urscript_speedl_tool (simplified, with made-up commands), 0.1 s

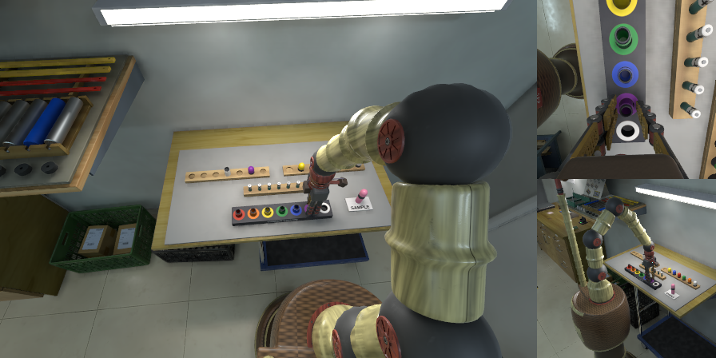R 165 800 404, 0 100 0, -9 0 100, 35. Camera 860, 0 83 55, 100 0 0

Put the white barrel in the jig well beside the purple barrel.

speedl(in_tool([-0.001, 0.004, -0.113, 0.00, 0.00, 0.00]), a=5)
rq_move(188)
